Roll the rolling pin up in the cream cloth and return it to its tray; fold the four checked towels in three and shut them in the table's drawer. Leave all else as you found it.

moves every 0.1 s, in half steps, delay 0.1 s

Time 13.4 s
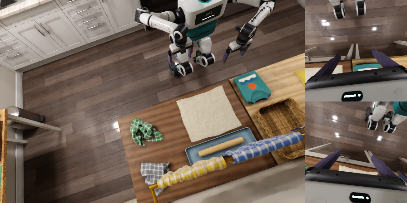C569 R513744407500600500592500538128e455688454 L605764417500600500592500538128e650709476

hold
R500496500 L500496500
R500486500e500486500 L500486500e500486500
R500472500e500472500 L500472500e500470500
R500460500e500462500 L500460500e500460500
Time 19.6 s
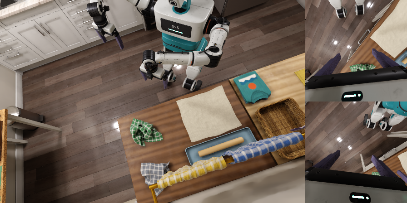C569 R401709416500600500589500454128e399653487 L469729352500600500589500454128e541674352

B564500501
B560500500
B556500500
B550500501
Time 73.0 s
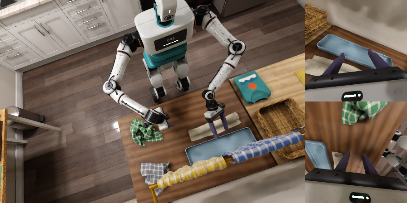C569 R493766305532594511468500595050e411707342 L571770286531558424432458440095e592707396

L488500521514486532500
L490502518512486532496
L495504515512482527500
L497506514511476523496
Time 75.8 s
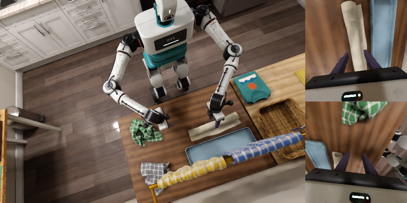C569 R493766305532594511468500595050e411707342 L564784305509596474533472410063e586712392

L501528492
L503522492
L502514494
L501508496
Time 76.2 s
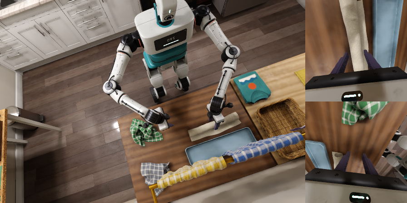C569 R493766305532594511468500595050e411707342 L565789303508596474533472410063e583715391

hold
hold
L500500500500500500496
hold
hold
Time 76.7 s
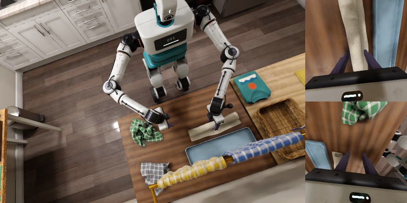C569 R493766305532594511468500595050e411707342 L565790302509596474533472410063e583715391

hold
L500500500500500500496
hold
L500500500500500500496
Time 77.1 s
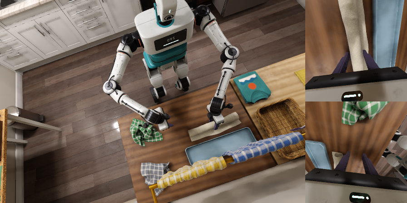C569 R493766305532594511468500595050e411707342 L565790302508596474533472410055e583715391

hold
L500500500500500500496
hold
L500500500500500500496
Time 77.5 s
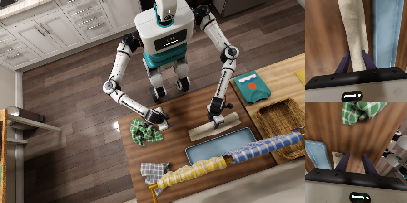C569 R493766305532594511468500595050e411707342 L565790302508596474533472410047e583715391

hold
L500500500500500500496
hold
L499500502500500500496
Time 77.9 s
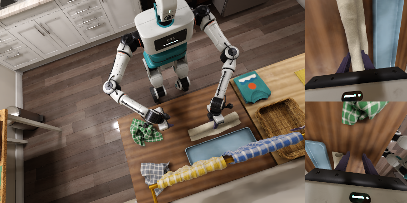C569 R493766305532594511468500595050e411707342 L565790302508596474533472410040e583715391

hold
L500500500500500500496
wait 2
L497498509
L494496519
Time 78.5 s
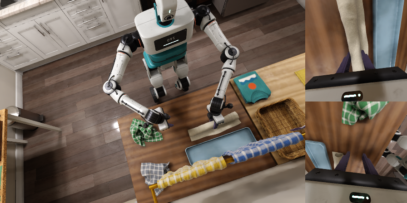C569 R493766305532594511468500595050e411707342 L565790303509596474533472410040e584715391

L490496528
L488496536
L486498542
L487498544
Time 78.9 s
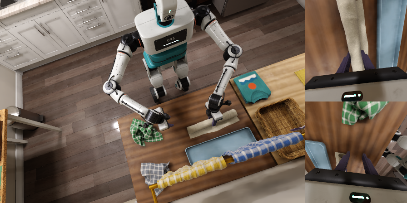C569 R493766305532594511468500595050e411707342 L562789309509596473533472410040e590715395

L488498540e525490515
L489498532e519492513
L491498520500502500500
L495502515
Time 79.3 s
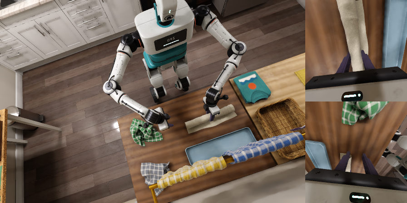C569 R493766305532594511468500595050e411707342 L560789317509596473533472410040e594714398

L497500509503502499500
L498500506503502499500
L499502504
hold
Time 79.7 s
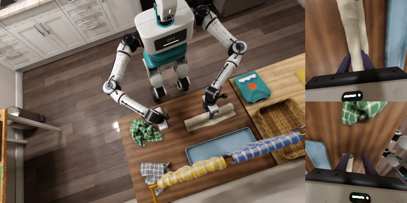C569 R493766305532594511468500595050e411707342 L559789319509596474532473409040e595714399

hold
hold
L500502500500500500520
hold
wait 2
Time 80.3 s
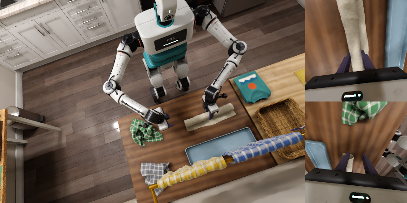C569 R493766305532594511468500595050e411707342 L559790319508596474532472409050e595714399

hold
hold
L499486502499504497500
L497466508495508496500
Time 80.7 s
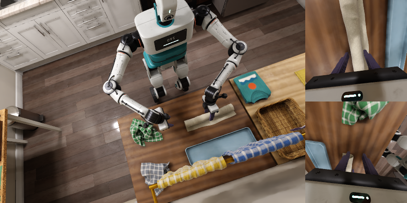C569 R493766305532594511468500595050e411707342 L559789319509596473530472409060e595714399

L497450509492510493500
L499442510492512493500
L498452506492516491507
L501470498489520483500
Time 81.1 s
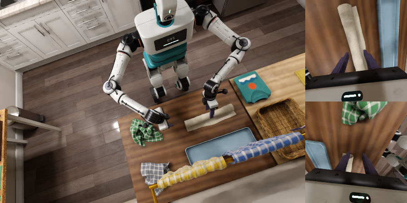C569 R493766305532594511468500595050e411707342 L558778321511593466520465409060e599709401

L504486495486524478513
L504490493487526476500
L505490491487526476507
L503490491487526476500e502486501
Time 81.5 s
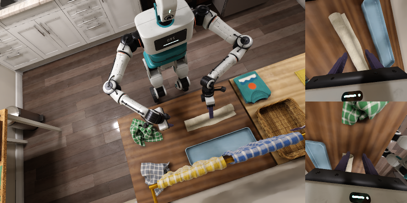C569 R493766305532594511468500595050e411707342 L559775320519587454496454411080e600707402

L503490491486524478507
L504490489484524478500
L503494491486526478506
L501494490486526478500
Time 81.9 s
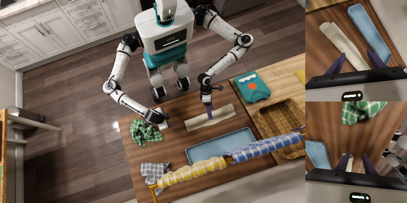C569 R493766305532594511468500595050e411707342 L560773318523577441471448420093e601705403

L501494492487526476507
L500494494485526476500
L502496494485522476504
L503498497488516473500
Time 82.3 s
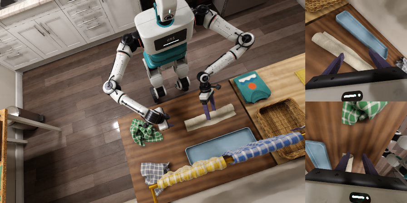C569 R493766305532594511468500595050e411707342 L560772316524566429447448433104e603706405

L503498497490514469504
L501500496490514467500
L501502498490512469504
L502504501490512469500
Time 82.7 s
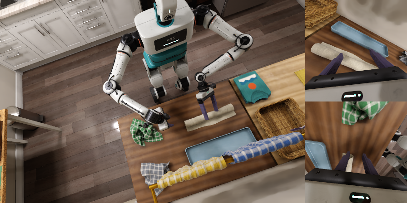C569 R493766305532594511468500595050e411707342 L561772315531554421429458443112e600707402

L502506501490512469504e486504487
L500506500490512469500
L501506498490512469504
L500510500490512467500
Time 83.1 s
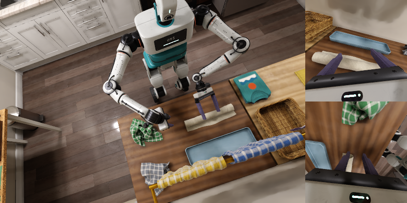C569 R493766305532594511468500595050e411707342 L561773315534539415416472454120e597709400

L499512502490512467504
L497512503490514469500
L497514503490514469504e492532499
L497514503490512469500e499544508
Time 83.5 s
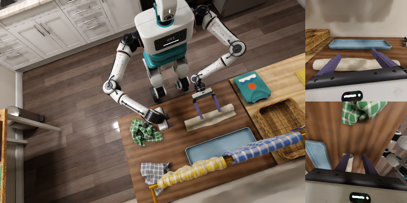C569 R493766305532594511468500595050e411707342 L560776316533524409407491464128e594713398

L499514504491510476500e499536508
Le499516504
hold
hold
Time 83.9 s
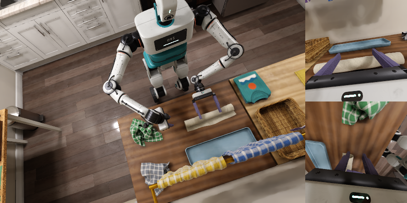C569 R493766305532594511468500595050e411707342 L560777316531517406405500468128e594718399

hold
L501508496
L502518494e500520506
L500522494e499528508
L504520493e499526508
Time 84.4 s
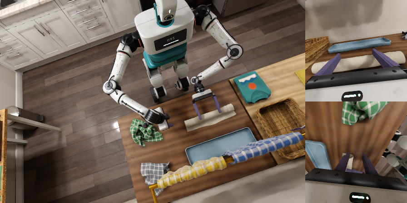C569 R493766305532594511468500595050e411707342 L560780315531517407405500468128e594722400

L504512489e499514504
L506510483
L508510475502500501500
L512510466
